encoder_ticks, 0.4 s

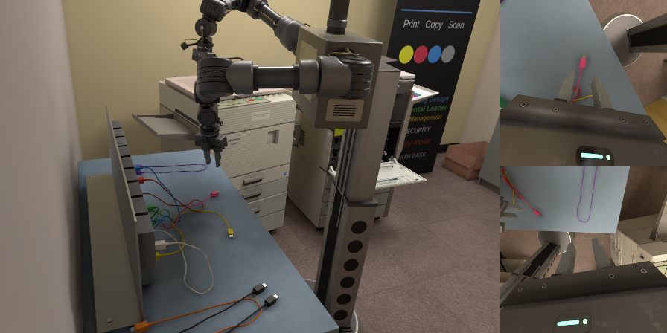R joints 127 46 -120 117 -72 18 129, 480 -320 393, 7 5 -100, 50 -87 -1, 32. L joints 89 -2 -115 91 -55 4 60, 439 -38 153, -11 -16 -98, -84 54 1, 32. Torso joints 918. Base. Camera 497 1330 789, -13 -89 -43, -99 12 6
3495,2571,680,3382,1225,2258,3511,32,3057,2029,742,3085,1417,2096,2732,32,918,0,0,2048

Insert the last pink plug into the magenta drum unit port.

3494,2571,680,3383,1226,2257,3511,32,2960,2004,683,2983,1473,2055,2660,32,919,0,0,2048
